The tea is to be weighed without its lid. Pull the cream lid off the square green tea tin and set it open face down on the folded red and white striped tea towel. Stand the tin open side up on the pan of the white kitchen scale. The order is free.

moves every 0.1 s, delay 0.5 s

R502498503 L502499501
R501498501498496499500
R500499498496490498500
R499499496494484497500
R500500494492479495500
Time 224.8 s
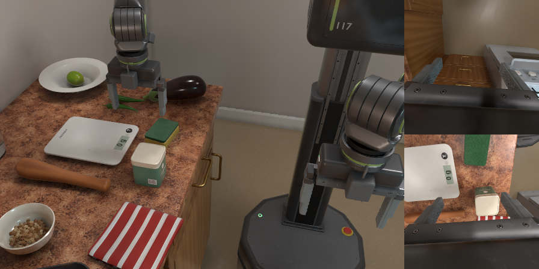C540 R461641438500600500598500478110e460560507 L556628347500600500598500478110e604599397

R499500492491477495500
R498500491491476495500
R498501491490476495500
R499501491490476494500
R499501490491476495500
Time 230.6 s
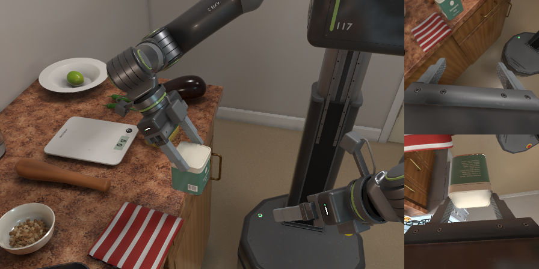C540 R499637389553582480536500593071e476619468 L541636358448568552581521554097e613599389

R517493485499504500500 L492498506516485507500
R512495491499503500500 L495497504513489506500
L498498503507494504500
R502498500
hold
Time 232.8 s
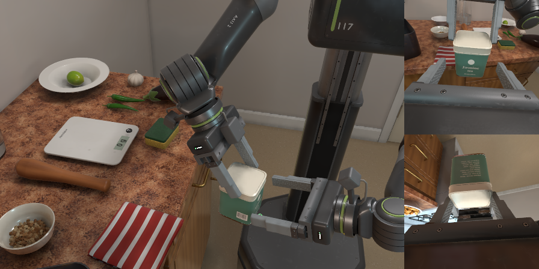C540 R519631369551582474546500589071e494626444 L525638366414526545547500589097e614618402

L501498503500500500500
L502498503500500500467
hold
hold
hold
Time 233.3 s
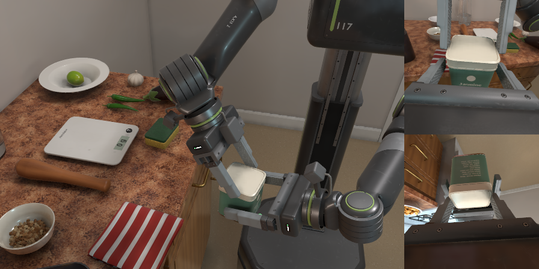C540 R519631369551582474546500589071e494626444 L516641371414526545546500589096e610615403

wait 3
R501496501
R501493501
R501489501
R501485501
R501484501
R501485501
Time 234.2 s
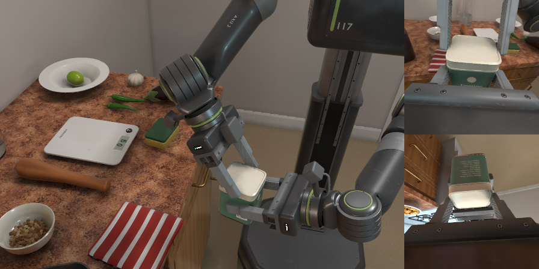C540 R519631369551582474546499589071e494626444 L516641371414526545546499589068e610614403

R502491501
R502496501
hold
hold
R495498505499501500500
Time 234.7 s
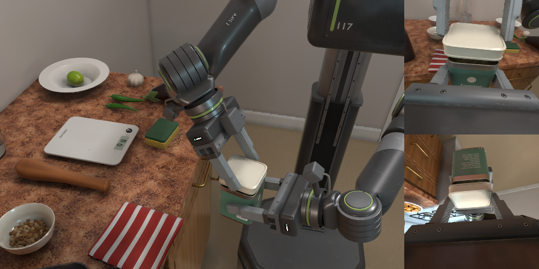C540 R519625369551582473547500589071e492623442 L516641371414526544546500589068e610615403

R487498509499503500500
R478497513500504500500
R471497516500504500500
R464500518500504500500
R458506517500505500500
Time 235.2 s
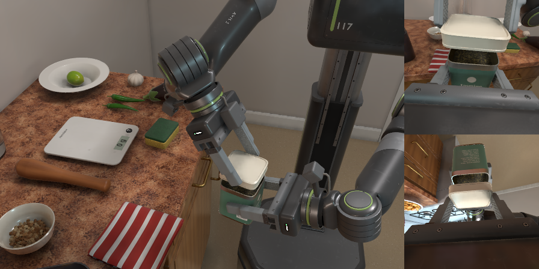C540 R518623369551582473547500588071e490622443 L516641371414526544546500589068e610615403

R456513512500505500500
R458521507500505500500
R463529500500505501500
R467535495500505501500
R471538491500505501500
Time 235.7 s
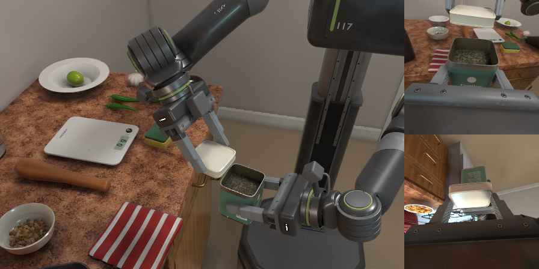C540 R500624377548582469554500584071e476615458 L516641371414526544546500589068e610615403

R475540489500505501500
R477542488500505501500
R480542489500504501500
R485539492500504501500
R491534495500503501500
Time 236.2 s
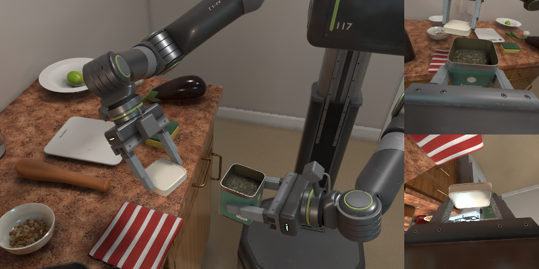C540 R479641375546582465562500579071e475615463 L516641371414526544546500589068e610615403

R497526498
R500519500500501500500
R501514501
R502510501
R502506501
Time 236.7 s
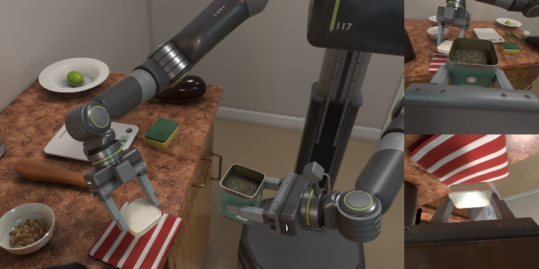C540 R468664370543582462567500574071e480619456 L516641371414526544546500589068e610615403

R502504501
R502502501
hold
hold
R501499501499500501521
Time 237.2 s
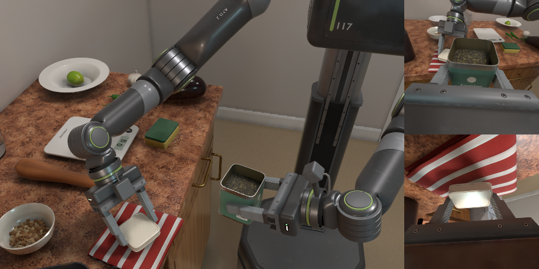C540 R467672370542582461568499574071e483621454 L516641371414526544546500589068e610615403

hold
R502498501500500500500
hold
hold
hold
R501497502
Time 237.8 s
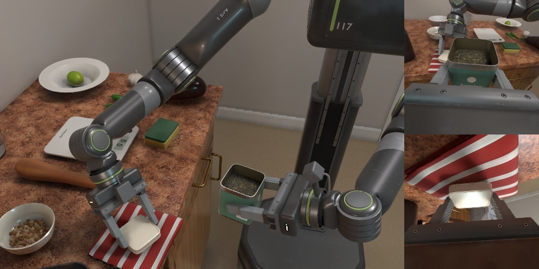C540 R467673370542582461568501574071e483622454 L516641371414526544546500589068e610615403

R501490502
R502481502
R504472501500499500500
R507465501500497500500
R512457501500496500500
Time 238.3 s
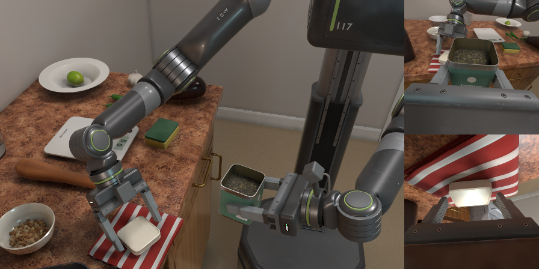C540 R468673369542582461568500574092e483621454 L516641371414526544546500589068e610615403

R519454501500496500500
R525456500500495500500
R531459500500495500500
R535462500500495500500
R539465500500495500500
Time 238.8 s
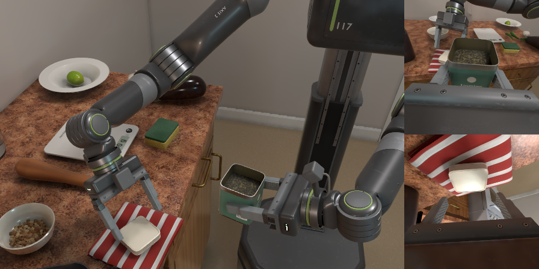C540 R469659370543582462566500575092e479618456 L516641371414526544546500589068e610615403

R542469499500495499500
R544472499500495499500
R546476499500495500500
R547482500500495500500
R543489500500495500500
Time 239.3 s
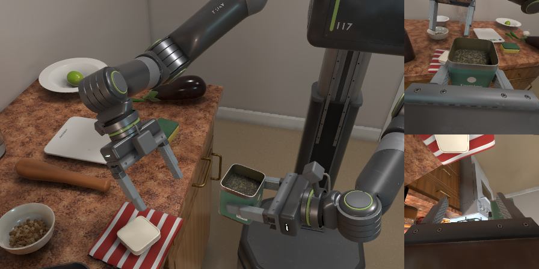C540 R485637370546582466559500581092e478616455 L516641371414526544546500589068e610615403

R537494500500495500500
R528498500501496499500
R520500500500497499500
R511500501500498500500
hold
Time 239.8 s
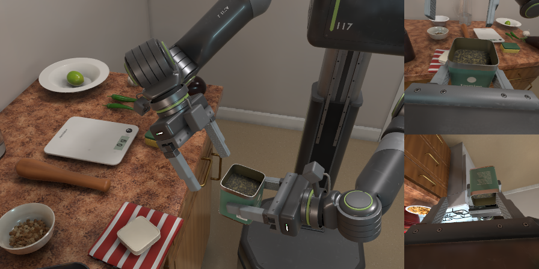C540 R509624369548582471551500586092e486620446 L516641371414526544546500589068e610615403

hold
hold
R502507501
R502516501
R502519501
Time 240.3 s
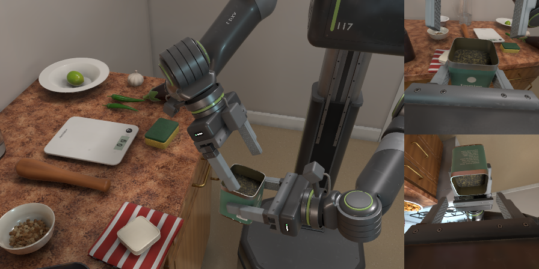C540 R520624369550582474546500589092e492623442 L516641371414526544546500589068e610615403

R502517501
R502513501
R501509501500500500464
R501505501
hold
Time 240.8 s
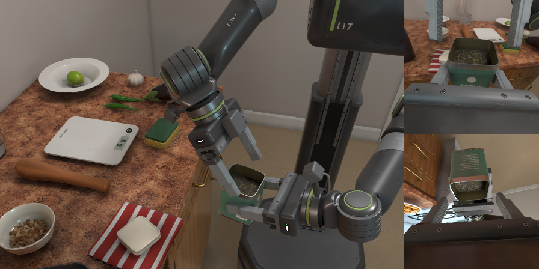C540 R520630369550582474546500589092e494626444 L516641371414526544546500589068e610615403

hold
hold
hold
hold
hold
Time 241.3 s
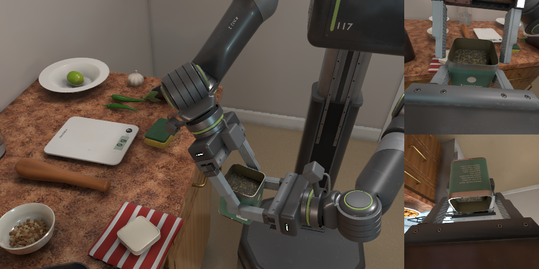C540 R520635369551582474546499589074e495628445 L516641371414526544546500589068e610615403

L502498502500500500536
hold
hold
hold
R502499502
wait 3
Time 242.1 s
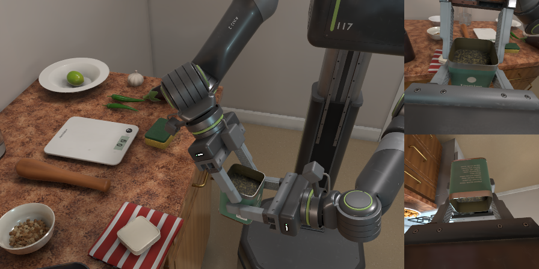C540 R520635369551582474546499589068e495628445 L516641371414526545546500589068e610614403

R497498503
R490498507
R482497512
R474496517
R466497522
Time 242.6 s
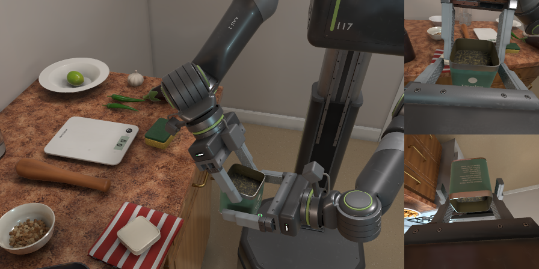C540 R520635369551582474546499589068e495628445 L516641371414526545546500589104e610614403

R460497527500501500500
R457498531499502500500
R457499534499503500500
R459500536500504500500
R460502536500504501500
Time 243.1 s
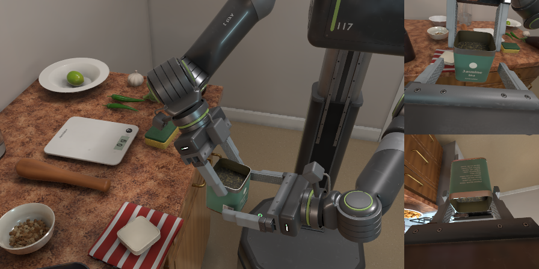C540 R510634374551582474546499589068e484623455 L516641371414526545546499589104e610614403

R461504537500504501500
R462504539500504500500
R462504539500504500500
R462504539501504500500
R463505539501504500500
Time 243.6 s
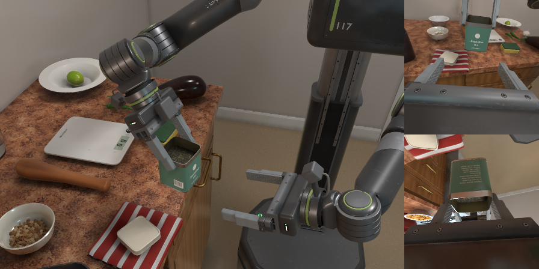C540 R485634392549582471551500586068e467608480 L516641371414526545546500589104e610614403

R463505539500503501500
R463504540500503501500
R462504540500504500500
R463505540500504500500
R463505540500504501500
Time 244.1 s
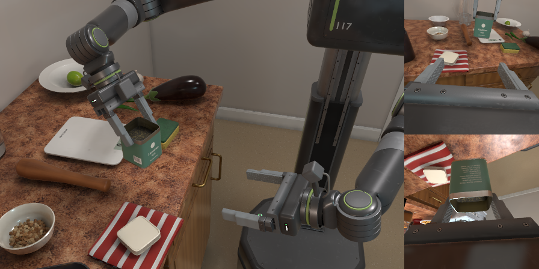C540 R463638412547582468557499582068e461588501 L516641371414526545546499589104e610614402

R464506539500504501500
R464509539500503500500
R468514535500503500500
R476520526500503500500
R487523517
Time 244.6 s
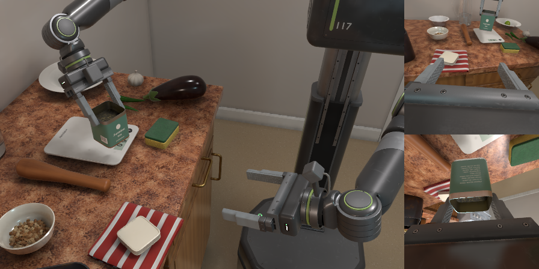C540 R440641433544582464563500578068e461576509 L516641371414526545546499589104e610614402

R497522508
R502518502
R503513500
R503508501
R503505501
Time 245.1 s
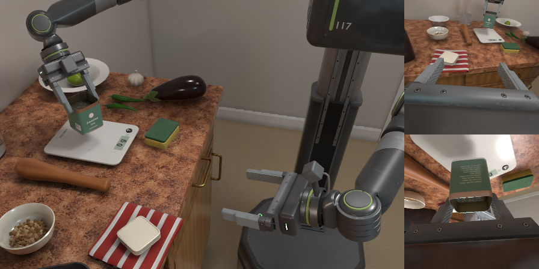C540 R421649451542582461568500574068e462587505 L516641371414526545546500589104e610614402

R502503501
R502501501
hold
hold
hold
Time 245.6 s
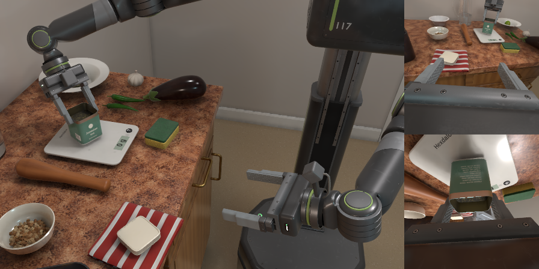C540 R421658452542582461567500574068e463593502 L516641371414526544546500589104e610614402

hold
R503497501
R504497501
R504497501
hold
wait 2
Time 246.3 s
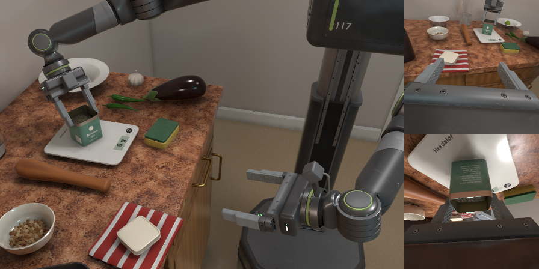C540 R420659452542582461567500574068e463594501 L516641371414526545546500589104e610614402

R503498501500500500524
hold
hold
hold
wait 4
R502498502
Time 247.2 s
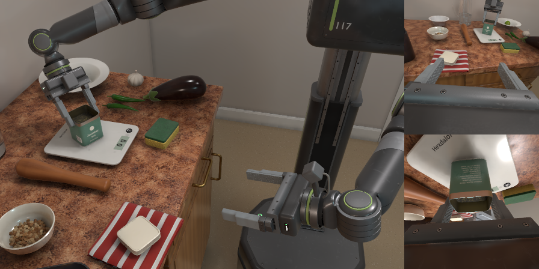C540 R421659452542582462567500574068e463594502 L516641371414526545546500589104e610614402

hold
R502495502500500500518
R501488503
R499480505
R497474507
R497470507
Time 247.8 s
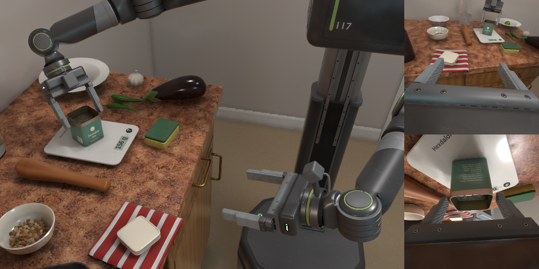C540 R421659452542582461567500574092e463594502 L516641371414526545546499589104e610614402

R497470507
R498474506
R499479505
R500486504
hold
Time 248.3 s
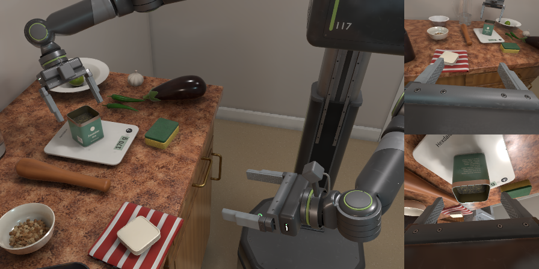C540 R419650453542582462567500574110e461586504 L516641371414526545546500589104e610614402

hold
hold
hold
hold
R504499501
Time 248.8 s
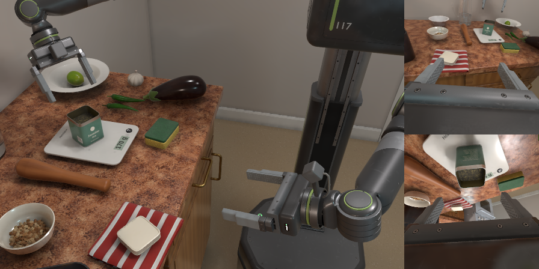C540 R416640456542582462568500574110e460580505 L516641371414526545546499589104e610614402

hold
hold
hold
hold
hold
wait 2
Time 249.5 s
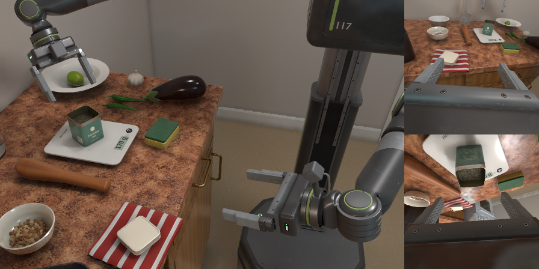C540 R417640455542582462567500574110e461580505 L516641371414526545546500589104e610614402

hold
hold
hold
hold
hold
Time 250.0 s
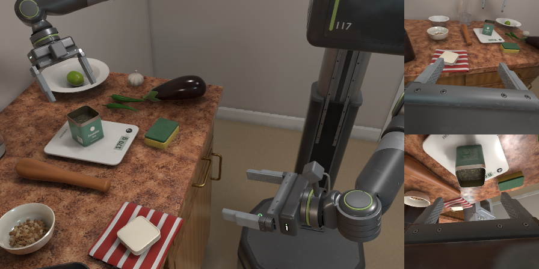C540 R417640455542582462567500574110e461580505 L516641371414526545546500589104e610614402

done
